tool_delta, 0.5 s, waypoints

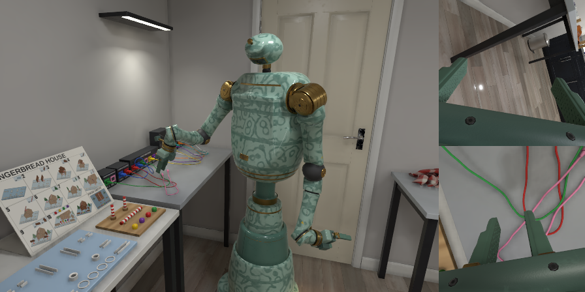R -293 471 1296, -36 92 14, 38 1 92, 32. L 552 746 1092, 91 32 25, 41 -72 -56, 110. Base. Camera 1437, 0 26 97, 100 -1 0

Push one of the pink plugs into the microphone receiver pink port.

R554592529471520553500 L500500500 B500500500
